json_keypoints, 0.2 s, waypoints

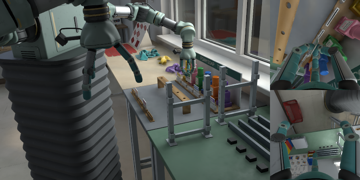R 437 -284 400, 0 0 -100, 0 100 0, 142, tips 0 -82 147, 71 41 147, -71 41 147. L 396 609 116, 0 0 -100, -17 99 0, 0, tips 0 7 146, 8 -6 147, -7 -2 146. Base. Camera 792 -807 620, -43 82 -37, 90 43 -9
{"right": {"points": [436.9, -283.8, 519.9, 436.7, -364.8, 399.9, 436.7, -202.7, 399.9], "thumb": [0.0, -81.8, 146.7], "index": [70.7, 40.8, 146.7], "middle": [-70.7, 40.8, 146.7]}, "left": {"points": [396.2, 609.8, 235.7, 394.7, 619.3, 115.6, 398.1, 599.6, 115.7], "thumb": [0.0, 7.1, 146.2], "index": [8.2, -5.7, 147.3], "middle": [-6.5, -2.4, 145.9]}, "base": [0.0, 0.0, 0.000]}

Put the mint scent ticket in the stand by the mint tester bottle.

{"right": {"points": [436.6, -284.8, 519.9, 436.5, -365.7, 399.9, 436.5, -203.6, 400.0]}, "left": {"points": [403.1, 633.4, 229.2, 401.7, 642.7, 109.2, 405.0, 622.9, 109.3], "thumb": [0.0, -3.0, 140.9], "index": [-7.1, 4.9, 137.3], "middle": [6.5, 4.1, 138.0]}, "base": [-0.2, 0.3, 0.000]}
